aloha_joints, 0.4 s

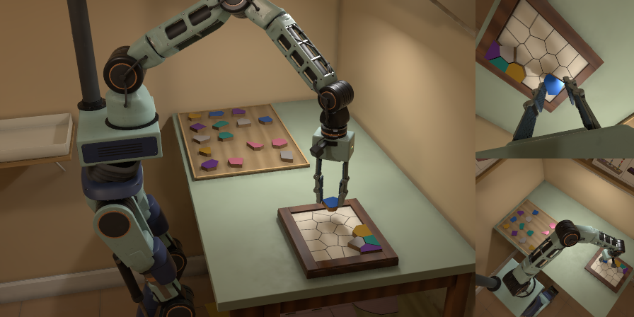R joints 11 55 -32 85 33 50 71, 517 -295 91, 0 0 -100, -83 56 0, 44. Torso joints 413. Base. Camera 39 -1551 907, 16 87 -47, 98 -20 -3
[0.184, 0.951, -0.552, 1.483, 0.580, 0.876, 1.244, 0.32, 0.413, 0.000, 0.000, 0.000]

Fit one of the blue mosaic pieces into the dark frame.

[0.330, 1.113, -0.626, 1.216, 0.660, 1.007, 1.553, 0.28, 0.413, 0.000, 0.000, 0.000]
